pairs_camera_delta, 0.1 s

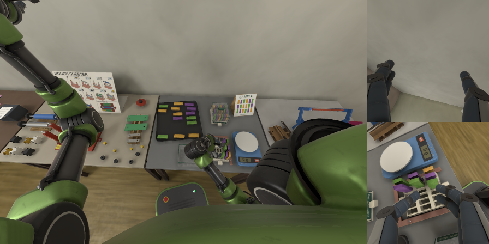R 207 163 712, 61 47 64, -27 88 -39, 31, tips 0 -25 146, 12 24 147, -12 23 147. L -499 -398 321, -39 -89 24, -22 34 91, 126, tips 0 75 145, 12 -74 147, -12 -74 147. Base. Head -14 57. Camera 782, 0 -54 -84

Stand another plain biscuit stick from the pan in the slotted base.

R: position x=-34 y=-49 z=+21 rotation rx=+1.2 ry=-13.0 rz=+6.4 grip=+1 thumb thumb_x=+0 thumb_y=+0 thumb_z=+0 index index_x=+0 index_y=+0 index_z=+0 middle middle_x=+0 middle_y=+0 middle_z=+0 | L: position x=+0 y=+0 z=+0 | base forward=+0 left=+0 turn_left=+0.0 | head pan=+0.2 tilt=+0.0
